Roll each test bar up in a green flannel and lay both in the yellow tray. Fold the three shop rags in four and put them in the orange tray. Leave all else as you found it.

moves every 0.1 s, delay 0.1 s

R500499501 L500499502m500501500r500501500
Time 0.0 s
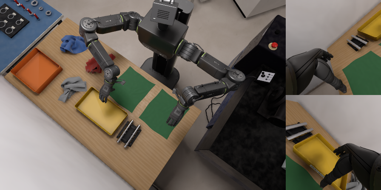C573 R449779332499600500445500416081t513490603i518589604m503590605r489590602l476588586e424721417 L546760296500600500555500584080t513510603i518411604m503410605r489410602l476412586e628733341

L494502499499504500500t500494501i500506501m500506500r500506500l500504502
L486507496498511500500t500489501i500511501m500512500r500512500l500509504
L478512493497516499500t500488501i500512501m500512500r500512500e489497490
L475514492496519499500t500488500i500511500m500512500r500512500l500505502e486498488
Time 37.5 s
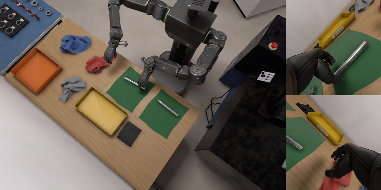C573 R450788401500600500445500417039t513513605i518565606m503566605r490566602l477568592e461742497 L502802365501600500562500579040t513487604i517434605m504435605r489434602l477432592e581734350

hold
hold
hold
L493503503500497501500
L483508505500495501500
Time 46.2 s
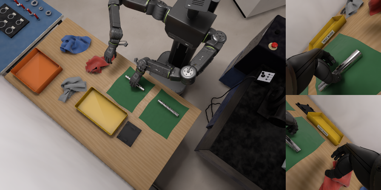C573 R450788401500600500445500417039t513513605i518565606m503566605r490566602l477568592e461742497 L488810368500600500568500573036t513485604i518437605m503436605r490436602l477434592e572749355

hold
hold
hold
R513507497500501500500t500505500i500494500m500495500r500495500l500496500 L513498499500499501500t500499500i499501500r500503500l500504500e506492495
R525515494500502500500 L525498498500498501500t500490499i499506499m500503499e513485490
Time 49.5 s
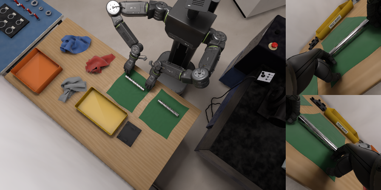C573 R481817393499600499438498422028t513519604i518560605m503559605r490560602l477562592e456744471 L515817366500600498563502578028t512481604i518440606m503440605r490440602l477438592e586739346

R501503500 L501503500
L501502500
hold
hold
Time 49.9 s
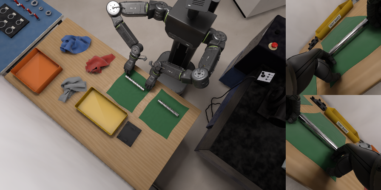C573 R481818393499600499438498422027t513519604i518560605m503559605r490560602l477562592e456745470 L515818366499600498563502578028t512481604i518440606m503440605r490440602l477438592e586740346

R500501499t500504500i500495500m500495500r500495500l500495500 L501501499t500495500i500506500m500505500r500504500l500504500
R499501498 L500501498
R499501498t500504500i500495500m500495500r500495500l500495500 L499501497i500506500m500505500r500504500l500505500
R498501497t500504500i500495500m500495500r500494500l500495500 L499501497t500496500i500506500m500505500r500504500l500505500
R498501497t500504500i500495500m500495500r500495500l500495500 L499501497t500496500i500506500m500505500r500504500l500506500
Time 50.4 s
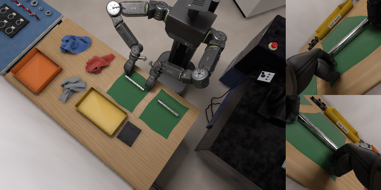C573 R480818393499600499438498422019t513522604i518555605m503554605r490555602l477557592e456745470 L514818365499600498563502578018t512477604i518446606m503446605r490444602l477443592e586740346

R498501497t500504500i500495500m500495500r500494500l500494500 L499501497i500507500m500505500r500504500l500506500
R498501497t500504500i500495500m500495500r500494500l500494500 L499501497t500496500i500507499m500505500r500504500l500506500
R499501497t500504500i500495500m500495500r500494500l500494500 L499501497t500496500i500508499m500505500r500504500l500506500
Rt500505500i500494500m500495500r500494500l501494500 Lt500496500i500507499m500505500r500504500l500506500
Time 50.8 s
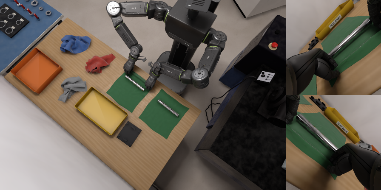C573 R479818392499600499438498422011t513526604i518549606m503549605r490549603l476550592e456745469 L513818364499600498563502578009t513473604i518452606m503451605r490448602l476449592e586740346

R500501499t500505500i500494500m500495500r500494500l501494500 Lt500495500i500506499m500506500r500504500l500506500
Rt500505500i500494499m500495500r500494500l501494500 Lt500495500i500505499m500506500r500504500l501506500
Rt500505500i500493498m500494500r500495499l500495500 Lt500495500m500506500r500504500l501505499
Rt500505500m500495500 Lt500493499m500505499r500504500
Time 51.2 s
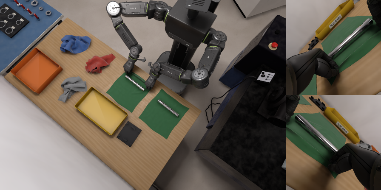C573 R479818391499600498438498422000t513531605i518543606m503543606r489541603l477543592e456745469 L513818364499600498563502578000t513470605i518458606m503457606r490453602l476457592e586740346

Rt500507499 L501502500t501490497i499506498r500508500
Rt501511497i499494498m500496498 Lt502475489i498515493m501507495
Rt503526489i498486494m501492496 Lt505463478i496522488m502511493
Rt505538478i497479489m502488493 Lt506461476i497524487m502512493
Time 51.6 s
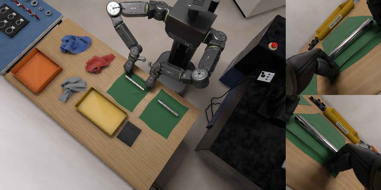C573 R479818391499600498438498422000t513531606i518542606m503540606r489538602l477540592e456745469 L513818363499600498563502578000t513469605i518458605m503460606r490460602l477460591e586740346

Rt506540474i497477487m502487492
Rt506540475
Rt506539475
Rm502489493
hold
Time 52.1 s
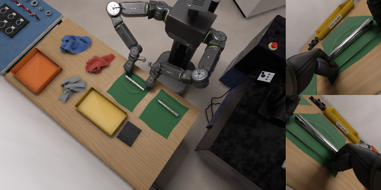C573 R479818391499600498438498422000t513534605i518543606m503539605r489538602l477540592e456745469 L513818363499600498563502578000t513467605i518458606m503461605r490462602l477460591e586740346

hold
Li496524486
hold
hold
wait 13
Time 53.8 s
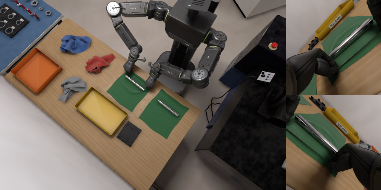C573 R479818391499600498438498422000t513534605i518543606m503539605r489538602l477540592e456745469 L513818364499600498563502578000t514466604i519457606m503461605r490462602l477460591e586740346

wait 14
Li495525486
hold
hold
Lt505463476
R501500501 L501500500
R500495499 L500495498
R498489497 L499489497
R496484494 L497484494e503489500
R494481492 L495482492e502487501
R493483491 L493483490
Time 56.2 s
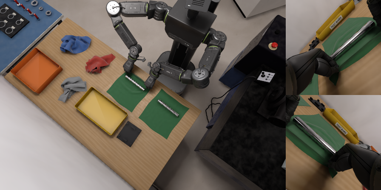C573 R478815389499600499438498422000t513534605i518543606m503539605r489538602l477540592e456742469 L512815362499600498563502578000t514465604i519457606m503462605r490462602l477460591e586737346

R492485489 L492485489
R494490492 L495490491
L498495495
hold
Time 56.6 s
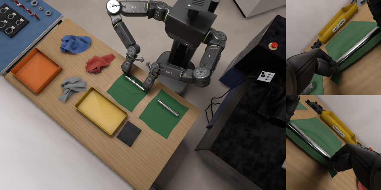C573 R475810386499600499438498422000t513534605i518543606m503539605r489538602l477540592e457741469 L509810359500600499563501578000t514465604i519457606m503463605r490462602l477460591e587735347

hold
hold
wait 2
R496499494505500497500 L497499495505500497500
R491498489509500493500 L492498488509500493500
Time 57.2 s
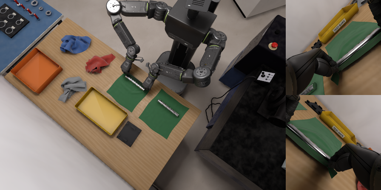C573 R475810386499600499438499422000t513534605i518543606m503539605r489538602l477540592e457740468 L509810358500600499563501578000t514465604i519457606m503463605r490462602l477460591e587735347

R487499483513500490500 L488499483513500490500
R486500481515500488500 L486500481515500488500
R486501481515500488500 L485501481515500488500
R487502481515500488500 L486503481515500488500
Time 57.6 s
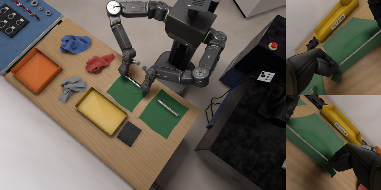C573 R470810381511598515439519423000t513535604i519543606m503539606r489538602l477540592e458737460 L505810353512598514561481577000t514465604i519457606m503463604r490462602l477460591e584738348

R488505483514500488500 L488505483515500489500
R489507485514500489500 L490508485514500489500
R491508488512500490500 L492509487513500490500
R493508490511500491500 L493508491511500491500
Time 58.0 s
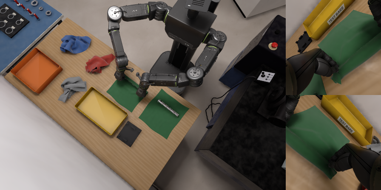C573 R467812376524592530442538428000t513535604i519543606m503539606r489538602l477540592e459738452 L501812348524592529558462572000t514465604i519457606m503463604r490462602l477460591e578744350

R496505494507500494500t506536477 L497505495507500495500
L499502498
L502500500501500500500
R502499501
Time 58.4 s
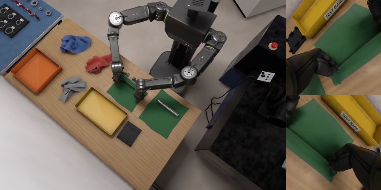C573 R465814373532586539446550432000t513536604i519543606m503539606r489538602l477540592e461741445 L499814346531587539554450568000t514465604i519457606m503463604r490462602l477460591e573749354

hold
L501500500
hold
hold
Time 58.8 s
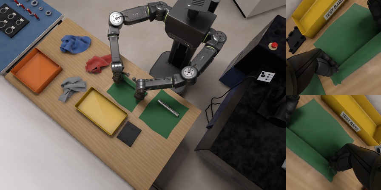C573 R465814373531587539446550432000t513536604i519543606m503539606r489538602l477540592e461741445 L499814346531587539554450568000t514465604i519457606m503463604r490462602l477460591e573749354

Rm502488493
hold
R501501500501500500500 L501501499501500499500
R500503499502500499500 L501503499
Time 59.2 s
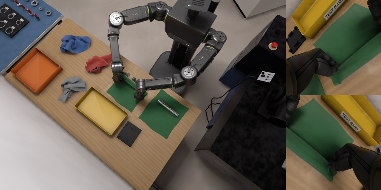C573 R465814373531587539446550432000t513536604i519544606m503540606r489538602l477540592e461741445 L499814346531586539554450568000t514465604i519457606m503463604r490462602l477460591e572749354

R499505498 L500504498502500498500
R499505498502500498500 L500505498
L500504499502500499500
hold
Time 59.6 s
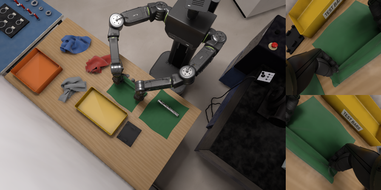C573 R464816373533585541447553434000t513536604i519544606m503540606r489538602l477540592e462742443 L498816345533585541553447566000t514465604i519457606m503463604r490462602l477460591e570751356

hold
L502499501
hold
hold
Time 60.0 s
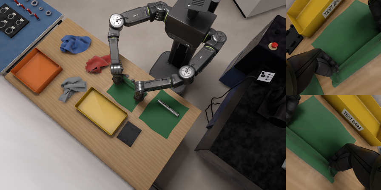C573 R464816373533585541447553434000t513536604i519544606m503540606r489538602l477540592e462742443 L498816345533585542553447566000t514465604i519457606m503463604r490462602l477460591e570752356

R500499500t505533479i496477488m502490493r500501501l500501500 L501499500t504467480i496523488m501507495r499498500l499499501
R500498499t502517491i498490495m501500497r499508501l499506500 L501498499t502482491i498509496m500497499r499493501l498493501
R499497498t500495499i499506499m500510499r499514501l499516501 L500497498t499504499i499493499m500485501r499485501l499485501
R499497498t500485500i499513499m501519501r500515500l500517500 L500497498t499514501i499490499m500481501r500484501l500484500
R499497498t500483501i499514499m501516500r501509499 L500497498t499517501i499486499m500483501r501490500
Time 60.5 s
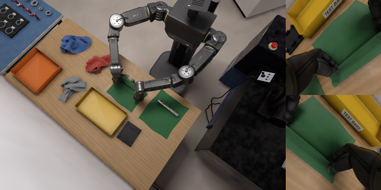C573 R464815372533585541447553434000t513535603i518547606m503546605r489548603l475550593e462742442 L498815345533585542553447566000t514465603i519453606m503455605r489452603l475450593e569752357

R500496498i500510500r501508499 L500497499i499489500m500489500r501493499l501494499
R500496498t500495500i500503500m500502499l501503499 L500496499t500505500i499495500m500496500r500496499l501497499
R500496498r500503500 L500496499l501498500
Rt500501500 Lt500499500i500501500m500501500
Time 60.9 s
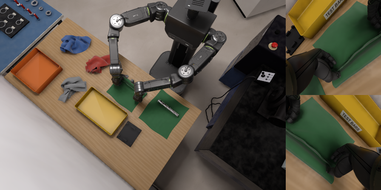C573 R463815371533585541447553434026t513520604i518559605m504559605r490557602l477558592e462742442 L497815344533585542553447566026t513480604i517441605m503441605r490443602l477441592e569752358

hold
hold
R501499501
R501497501500500501500e502495496 L501497500499500500500
R500492499498500502500e501494499 L501493499498500501500
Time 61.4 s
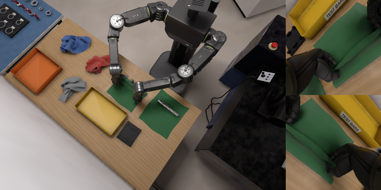C573 R463814371533585541447553434024t513521604i518558605m503558605r490558602l477560591e463742442 L497814344533585542553447566024t513479604i517442605m503442605r489442602l477440592e569752358

R499487498497500503500 L500488498496500503500
R499484497496500503500 L500484497496500504500
R500483498495500505500 L500483498494500505500
R502481501491500507500 L502481501492500507500
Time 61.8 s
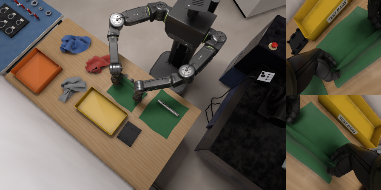C573 R462810370530587538446549432024t513521604i518558605m503558605r490558602l477560591e462739443 L496810343531587538554451568024t513479604i517442605m503442605r489442602l477440592e571748356

R504480504488500510500 L505480504488500509500
R506479506486500511500 L506479507487500511500
R507481506487500510500 L506481507488500511500
R505487505 L505487505492500507500
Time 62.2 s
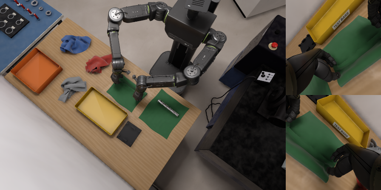C573 R462805371521594527441535427024t513521604i518558605m503558605r490558602l477560591e461735450 L497805343522594527558465573024t513479604i517442605m503442605r489442602l477440592e576742352

R503494502496500503500
hold
hold
hold
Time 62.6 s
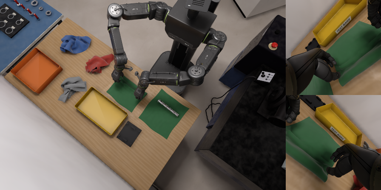C573 R463802371516597520440526425024t513521604i518558605m503558605r490558602l477560591e460734454 L497802344517597520560474576024t513479604i517442605m503442605r489442602l477440592e580739350

hold
hold
hold
R502499501
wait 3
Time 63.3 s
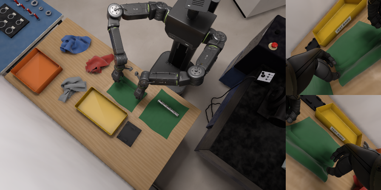C573 R463802372516597520440526425024t513521604i518558605m503558605r490558602l477560591e460733454 L497802344517597520560474576024t513479604i517442605m503442605r489442602l477440592e580739350

R492504490496500503500t500498500i500502500m500502500r500502500l500502500 L493504490496500504500t500502500i500499500m500499500r500498500l500498500
R484509480492500506500 L484509479492500507500i500498500m500498500
R478513472489500509500 L477513471489500509500
R476514470488500510500e503510483 L475514468488500510500
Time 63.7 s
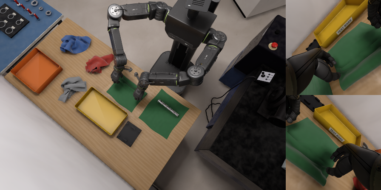C573 R460804367512598515439519423027t513520604i518560605m503560605r490560602l477561591e460736451 L494804340512598515561481577027t513480604i517441605m503441605r489440602l477439592e577742351

R476513470487500510500e504509481 L475514468487500510500
R477513472488500510500e504512482 L476513469488500510500
R482514477491500507500 L481514476491500507500
R487516483 L486515482e487528512
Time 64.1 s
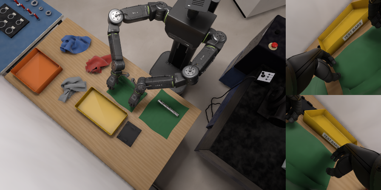C573 R451809356501600502438502422028t513519604i518560605m503560605r490560602l477561591e461739445 L484809328502600502562498578028t513481604i517440605m503440605r489440602l477438592e572748355

R490517487e505513483 L490516486e488530513
R492516489e505512484 L493517489e488530514
R495513492 L497514493499500501500e491520511
R499511497 L500513497e494516508
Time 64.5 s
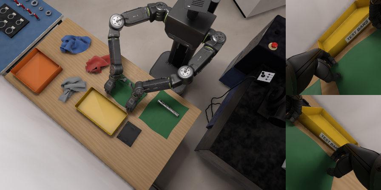C573 R447815351500600499438499422028t513519604i518560605m503560605r490560602l477561591e463743441 L480814323500600499562501578028t513481604i517440605m503440605r489440602l477438592e568757359

R501509500 L501509500e497513505
R501507501 L502508500
hold
R501502500
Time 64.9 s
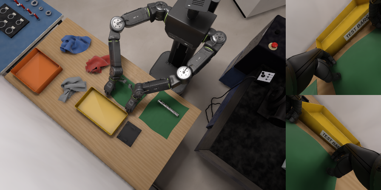C573 R446818351499600499438499422028t513519604i518560605m503560605r490560602l477561591e463744440 L480818322500600499563501578028t513481604i517440605m503440605r489440602l477438592e568759360

L502501501
hold
hold
R503501502t500504500i500496500m500496500r500496500l500495500 L502501502t500496500i500504500m500505500r500505500l500504500
R504501503 L503501503
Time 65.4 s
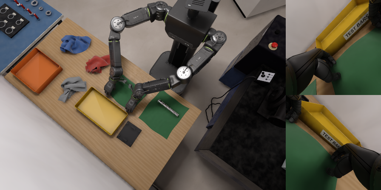C573 R446818351499600499438498422028t512519604i518560605m503560605r490560602l477561591e463745440 L480818323499600498562502578027t513480604i517440605m503440605r489440602l477438592e568760360

R504501504t500504500i500496500m500496500r500496500l500495500 L504501504t500496500i500505500m500505500r500505500l500505500e504506497
R504501504t501503500i500496500m500496500r500496500l500495500 L505501504t500496500i500505500m500505500r500505500l500505500e505507496
R504501504t500503500i500496500m500496500r500496500 L505501504i500505500m500505500r500505500l500505500e505509497
R505501505i500496500m500496500r500496500l500496500 L505501504t500497500i500505500m500505500r500505500l500506500
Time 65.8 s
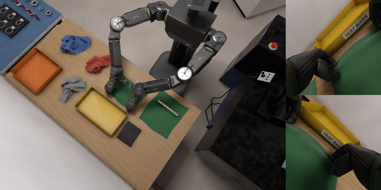C573 R447818352499600498438498422018t512524604i518555605m503554605r490554602l477554591e462745441 L481818324499600498562502578016t512475604i517446605m503447605r489447602l477445592e570761358

R505501505t500502500i500496500m500496500r500496500l500496500 L505501505t500497500i500505500m500505500r500505500l500506500
R505501505t500502500i500496500m500496500r500496500l500496500 L505501505i500505500m500505500r500505500l500506500
Ri500496500m500496500r500496500l500496500 Lt500497501i500505500m500505500r500505500l500506500
Rt500502501i500496500m500496500r500495500l500496500 Lt500497501i500505500m500505500r500505500l500506500e501504500
